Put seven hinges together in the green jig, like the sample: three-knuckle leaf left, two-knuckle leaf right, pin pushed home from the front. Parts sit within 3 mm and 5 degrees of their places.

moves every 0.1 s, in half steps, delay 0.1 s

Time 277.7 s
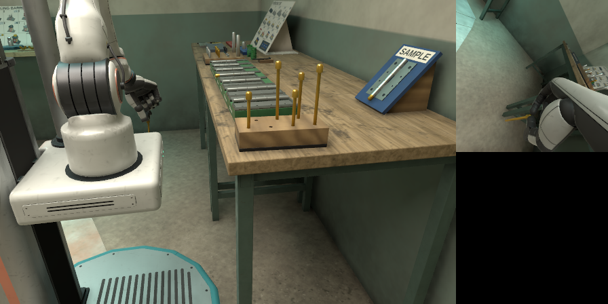C525 R422606553531595500501500600000t525552655i526579657m509562596r486559585l470557577e419462458

R526442505504518502500
R532434506504522504500
R538428506504524504500
R540426506506526504500t500503499
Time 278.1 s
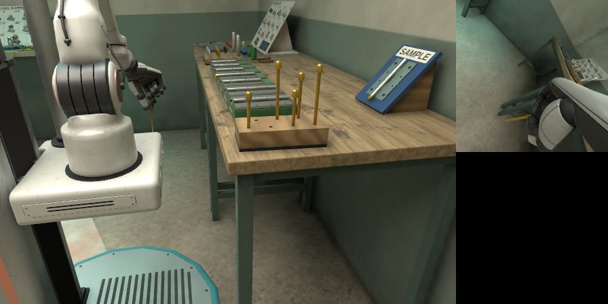C525 R427594554528596499514497599000t525552655i526579657m509562596r486559585l470557577e422458450

R542426506506526504500m500500499
R542428502504526504500t500504498i501496497m500500498r500500499l500501499
R542424502506528504500t500505498m500501497r500501498l500501498
R542426500506528502500m500501497r500501497
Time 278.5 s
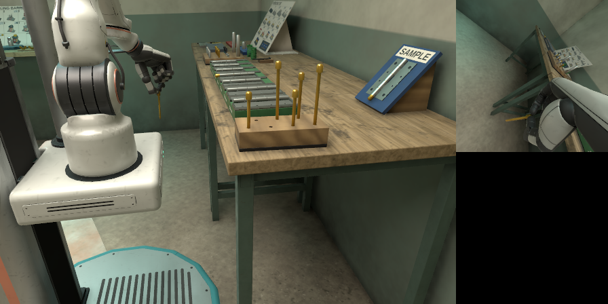C525 R435578555524597499532493594000t524552655i526578657m509562595r486559585l469557577e424455441

R544426497506528502500i500495498l501501498
R544426495506528502500r500501498
R544428492506528504500
R544428492506528504500
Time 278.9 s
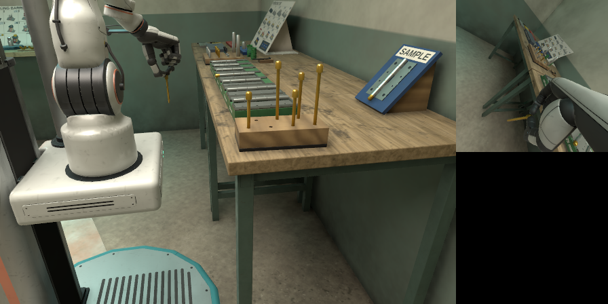C525 R444563555521598499552490585000t524552655i526578657m509563592r486560582l469559575e426453434

R545428489506528502500
R547428485506528502500
R547432483506530502500
R549432479506532502500
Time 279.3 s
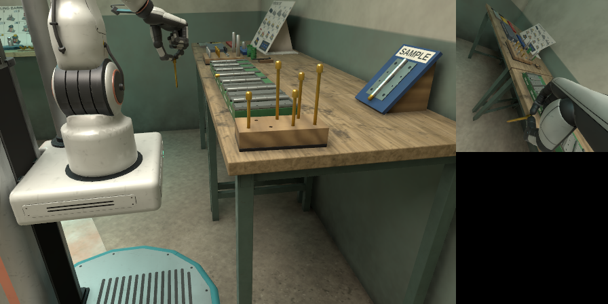C525 R453548552518598500568487572000t524552655i526578657m509563592r486560582l470559574e427452428

R549432477506532502500
R551434475506530502500
R551440473506530502500
R552440469508532502500
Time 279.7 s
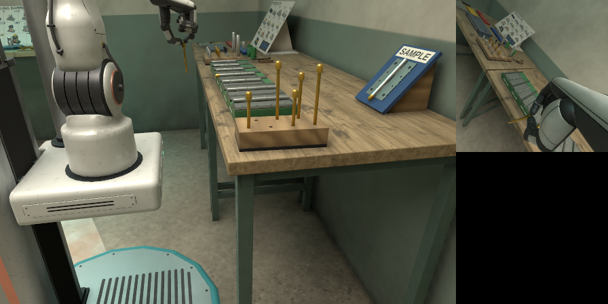C525 R464534547515599502583486554000t524552655i526578657m509563592r486560582l470559574e428452424

R552442465508534502500
R552442461506534502500
R552446459506532502500t500502499m500500499
R554448457506534502500
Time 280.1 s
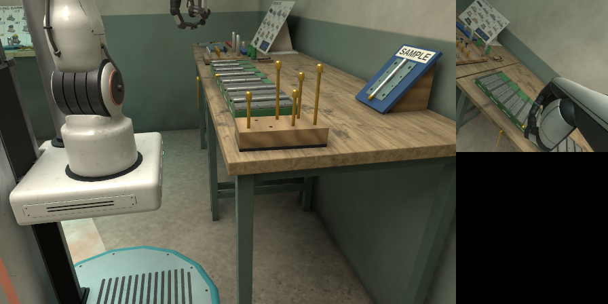C525 R474522540513599505594486531000t524556654i527575655m509563592r486560582l470559574e428451420

R552452455506534502500
R551454451506534502500i500498500
R551454447508534500500
R549458445508534500500t501500500i500499500
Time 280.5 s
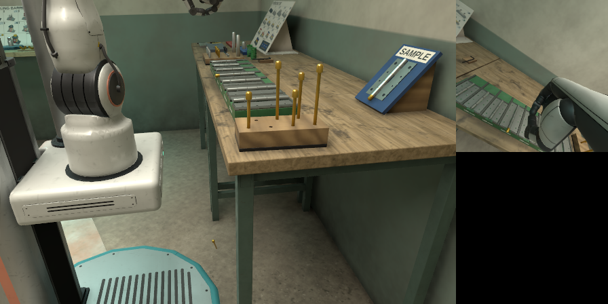C525 R486510529512599508599488503000t524556653i527574656m509563591r486560582l470559574e427451416

R549462443506534502500t500501500m500500502r500499501l500499501
R549464439506536502500m500499504r500499502l500499502
R541470448504532500500r500499503
R520484471m500500503l501499502
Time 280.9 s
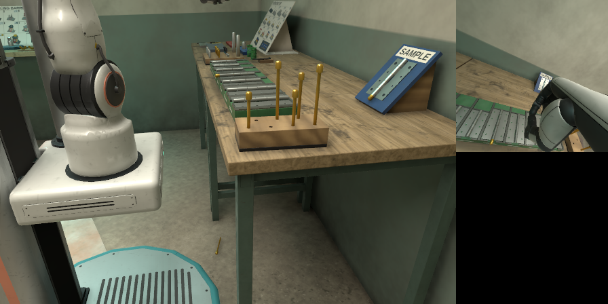C525 R496502517512599512597490478000t524556654i527575656m510562594r486559584l469558576e427451414

R508496492
hold
Rr500500501
R500498498500500500500
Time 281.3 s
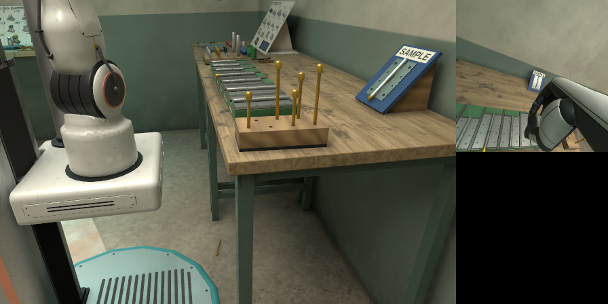C525 R498501515513599511596490474000t524556654i527575656m510562596r486559585l470557577e427451414

R492508502t501500500i500501500m499500502l501500501
R479524511t500494501i499507501m499499504r500500503l500500502
R463544524498498502500t500488503i498513501m500498506r499501504l500499506
R452560533t500488501i498513501m500498506r499501505l500499506
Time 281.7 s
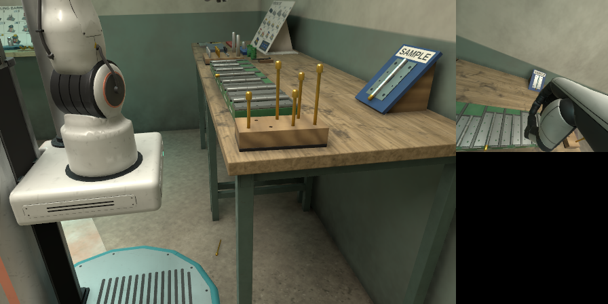C525 R496504517513599511596490474000t525555654i526577656m509562598r486559587l470557578e427451415

R444570537498498504500i499509500m500500503r500500503l501499504
R440578537498498504500m500501503r500499502l501500502
R438580540498498504500
R438582540498498504500m500501502r500499501
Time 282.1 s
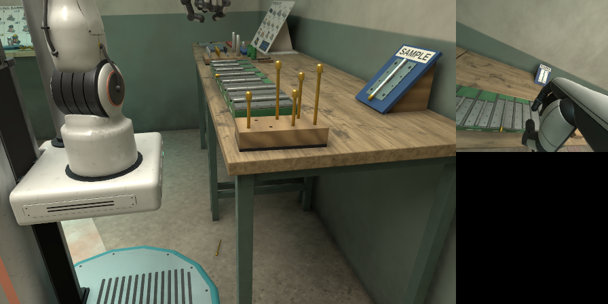C525 R484519525511599509596491475011t524543655i525590657m509561603r486559592l470556584e428451421

R438582542498498504500r500499501
R438582542498498504500
R438582540498498506500r500499501
R440580539
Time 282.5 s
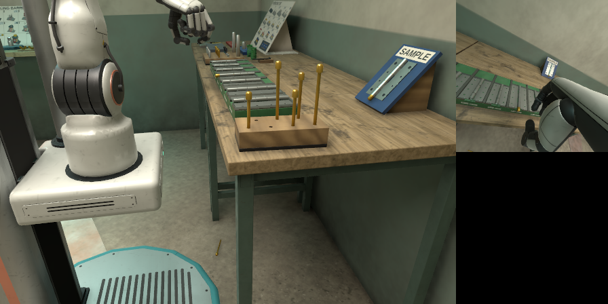C525 R470537535510599506597492476012t524543655i525591657m509562605r486558593l470556585e428453433

R440582541500496506500
R438582542498496506500
R438582542
R440580539500498504500
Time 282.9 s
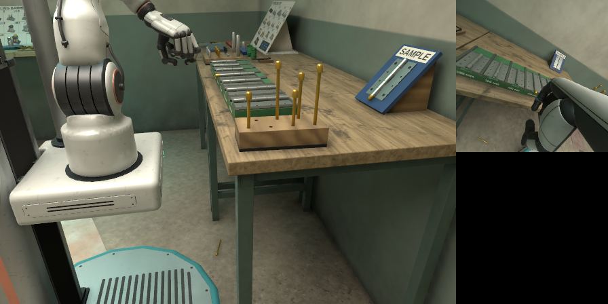C525 R457555544507600505597494478012t524543655i525591657m509562605r486557594l470556585e425457447

R440580541500498506500
R440580541498498506500
R440582541498496504500
R440582543500496504500
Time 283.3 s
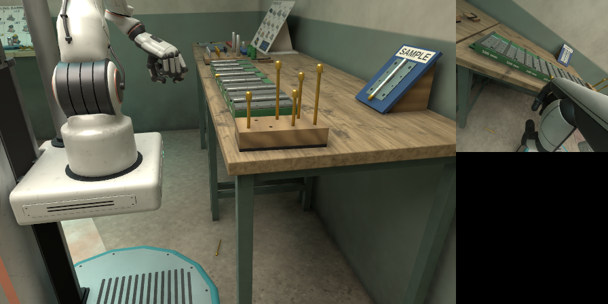C525 R443573553505600503598496478012t525543655i525591657m509562605r486557594l470556585e420464462

R440582541500498506500
R440582541500498506500
R444578541500498506500
R448570537500498506500
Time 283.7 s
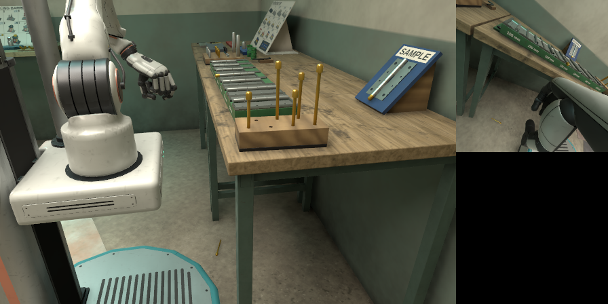C525 R430592562503600501598497480012t525543655i525591657m509562605r486557594l470556585e414476476

R456558533500496504500
R465546524
R481526515502498504500
R494510506
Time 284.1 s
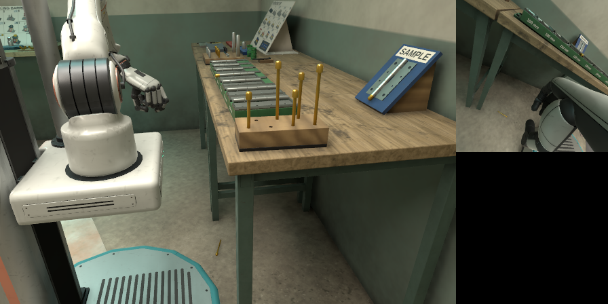C525 R420606569502600499598498482012t525543655i525591657m509562605r486557594l470556585e408487486

hold
R502496500
hold
R502500500
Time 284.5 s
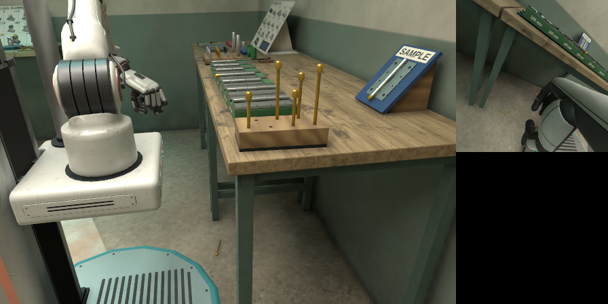C525 R419607570500600500598500482012t524543655i525591657m509562605r486557594l470556585e408488486

R502506498e500512502
R502514498e500518502
R500520498e500526502
R500526500e498532504
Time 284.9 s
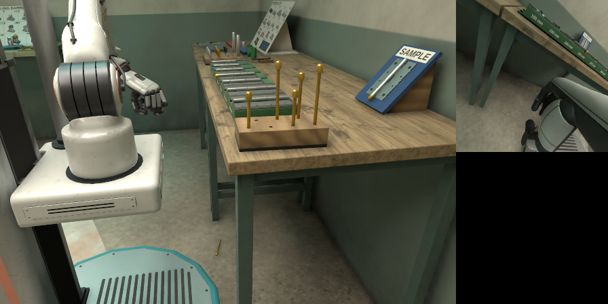C525 R419609570500600500598500482012t524543655i525591657m509562605r486557594l470556585e408490486

R500534500e498540504
R502542498e500546504
R502548498e500548504
R502550498e498548506
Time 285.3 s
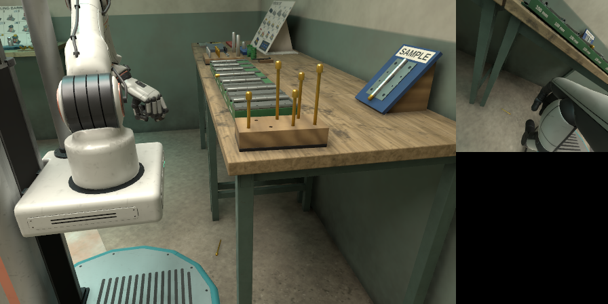C525 R419616570500600500598500482012t525543655i525591657m509562605r486557594l470556585e408497486

R500542500e498544504
R500536498e500542502
R500538498e500544502
R502542498e500546502
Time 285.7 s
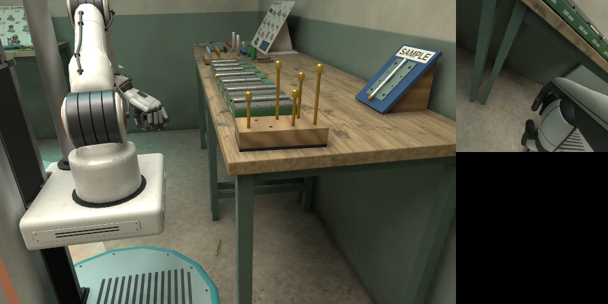C525 R418627570500600500598500482012t524543655i525591657m509562605r486557594l470556585e408507487

R502540500e500546502
R502540500e500546502
R500542500e500546502
R500544498e498548504
